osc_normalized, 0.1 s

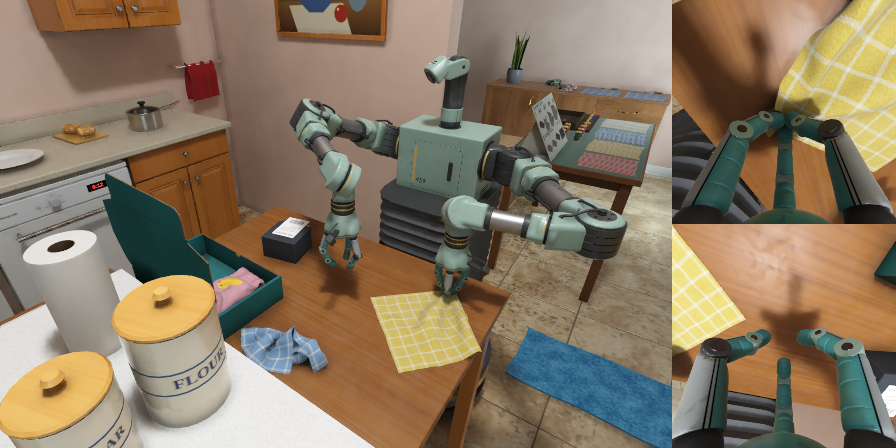R 529 -47 111, 0 0 -100, -21 -98 0, 36, tips 0 -26 147, 22 13 146, -22 13 146. L 374 192 24, 0 0 -100, 97 24 0, 0, tips 0 9 147, 6 -4 146, -8 -3 147. Base. Camera 1215 463 710, -69 -53 -50, -61 80 -1

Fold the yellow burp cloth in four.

[0.000, 0.000, 0.000, 0.000, 0.000, 0.000, 0.49, 0.000, 0.000, 0.000, 0.000, 0.000, 0.000, 0.000, 0.000, 0.000, 0.000, 0.000, 0.000, 0.000, 0.000, 0.000, 0.39, 0.000, 0.000, 0.000, 0.000, 0.000, 0.000, 0.000, 0.000, 0.000, 0.000, 0.000, 0.000]
